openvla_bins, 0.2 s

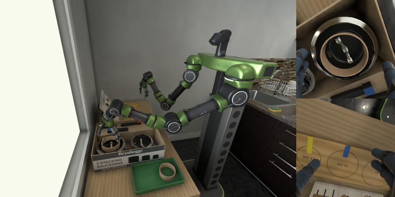R -51 -46 1484, -3 92 40, 60 34 -73, 90, tips 0 -54 145, 12 53 147, -12 53 147. L -254 244 873, -3 91 40, -94 -17 30, 126, tips 0 75 146, 12 -74 146, -12 -74 147. Base. Camera 768, 3 -92 -40

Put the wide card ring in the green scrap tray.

128 128 128 128 128 128 182 128 128 128 128 128 128 128 128 128 129 146 142 128 128 128 255 128 128 128 128 128 128 128 128 128 128 128 128
